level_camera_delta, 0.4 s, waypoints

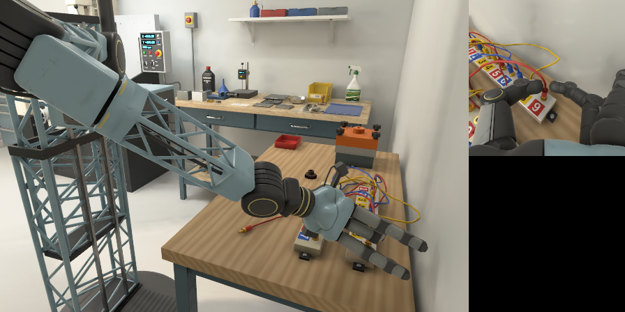R 303 378 589, 90 40 17, 20 -3 -98, 10, tips 0 -19 158, 30 125 157, 0 14 160, -30 124 157. Base. Camera 1350, 0 35 94, 100 0 0

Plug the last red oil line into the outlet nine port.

R500500500500500500490t500505500i500499500m500493500r500500500 B500500500
